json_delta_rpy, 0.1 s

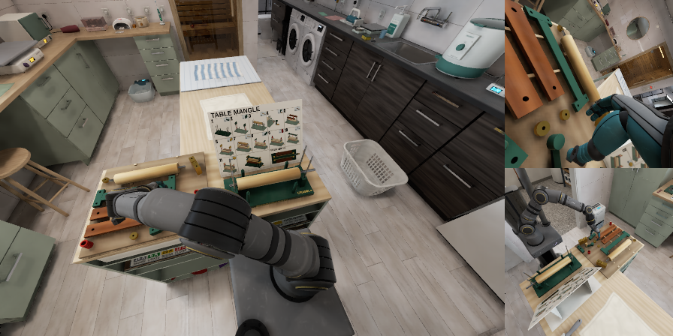R 386 385 113, 4 -25 -97, 99 16 0, 59, tips 12 3 105, 18 75 105, 3 75 105. Base. Head -13 52. Camera 13 140 685, 60 -14 -79, -23 -97 0

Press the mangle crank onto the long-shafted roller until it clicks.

{"base": {"forward": 0.2, "left": -7.8, "turn_left": 0.0}}
